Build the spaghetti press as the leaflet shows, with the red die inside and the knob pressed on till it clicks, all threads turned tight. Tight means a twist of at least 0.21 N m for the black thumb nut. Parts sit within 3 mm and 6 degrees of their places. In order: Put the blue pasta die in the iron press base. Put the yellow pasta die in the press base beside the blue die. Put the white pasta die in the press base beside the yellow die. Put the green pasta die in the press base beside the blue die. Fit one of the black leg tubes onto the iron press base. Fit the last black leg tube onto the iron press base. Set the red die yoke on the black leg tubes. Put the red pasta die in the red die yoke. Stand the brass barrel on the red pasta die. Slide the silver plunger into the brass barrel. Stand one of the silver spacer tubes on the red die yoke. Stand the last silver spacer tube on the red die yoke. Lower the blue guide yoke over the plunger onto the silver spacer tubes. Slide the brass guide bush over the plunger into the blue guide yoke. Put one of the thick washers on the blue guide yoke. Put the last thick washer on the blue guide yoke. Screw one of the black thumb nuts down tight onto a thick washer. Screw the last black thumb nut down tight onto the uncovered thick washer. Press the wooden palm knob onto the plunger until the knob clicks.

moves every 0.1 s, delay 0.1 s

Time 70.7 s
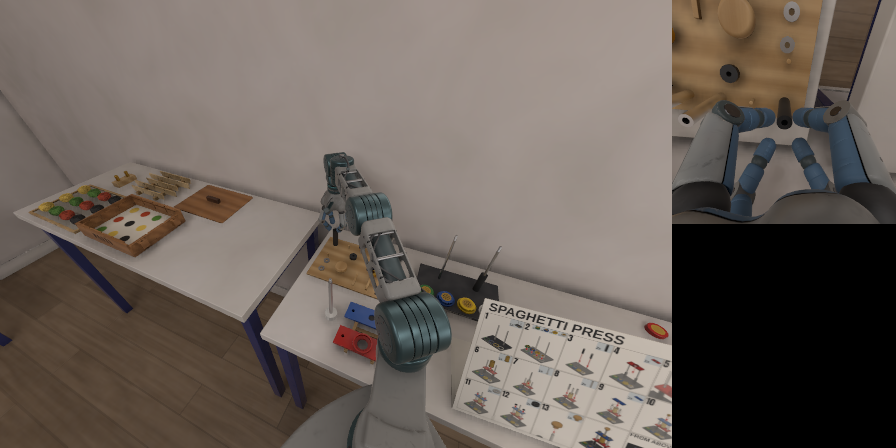C540 R502661441500600500455500589036t500473657i527500658m500527658r472500658e521595372

R499508500
R499517499
R499523499
R500523500t500505500i495500500m500495500r506500500
R500521500
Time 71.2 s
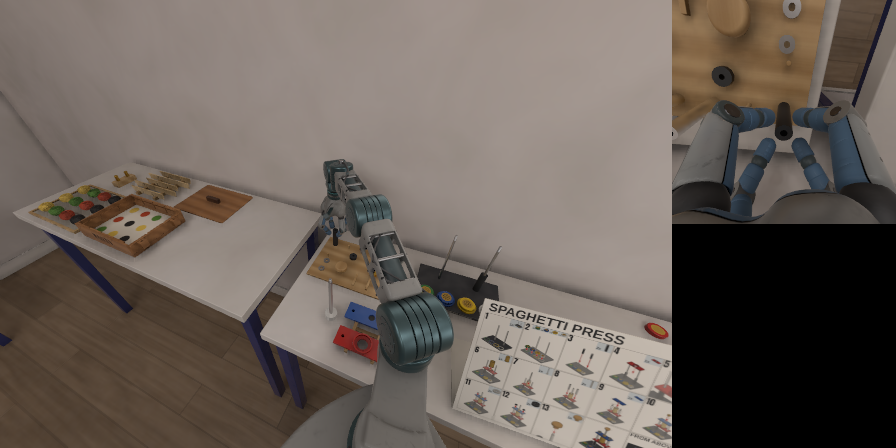C540 R501670441500600500455500589033t500474657i527500658m500526658r473500658e521597372

R500516500t500505500i494500500m500494500r506500500
R500508500t500505500i494500500m500494500r506500500
Rt500505500i494500500m500494500r506500500
Rt500505500i494500500m500494500r506500500
Rt500501499i498500499m500498499r502500499
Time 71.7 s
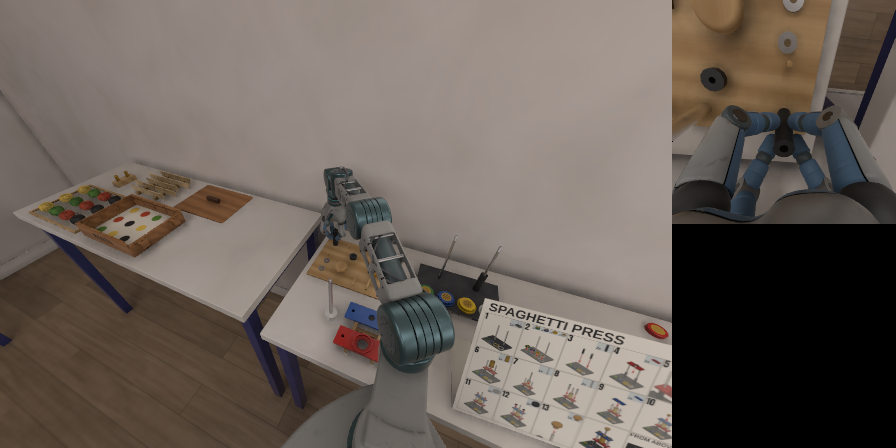C540 R501674441500600500455500589019t500481658i519500658m500519658r481500658e521599373

Rt500505497i492500495m500492495r508500495
Rt500509495i485500492m500485492r515500492
Rt500512494i481500490m500481490r519500490
Rm500483491
Ri483500491r517500491
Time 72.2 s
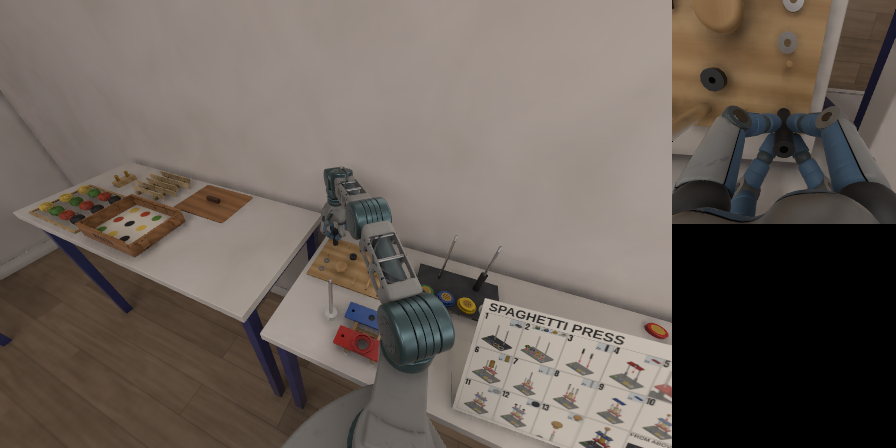C540 R501674441500600500455500589015t500482656i517500657m500517657r483500657e521599373

R500494500t500510495
R500483500
R505472497
R515466492500501500500e513481491
R527463487e523478485
